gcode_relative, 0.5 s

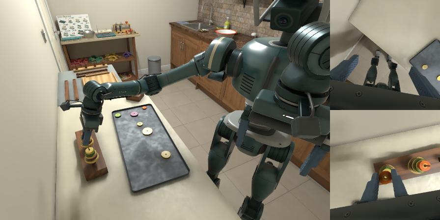R 571 -498 180, 33 -16 -93, -44 -90 0, 27. L 474 81 403, 0 0 -100, 0 -100 0, 110. Base. Camera 807 68 690, -65 -49 -57, -60 80 0

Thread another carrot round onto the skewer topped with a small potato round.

T1 G91 G1 X-0.1 Y-0.3 Z-32.5 A0.0 B0.0 C0.0 S23.9
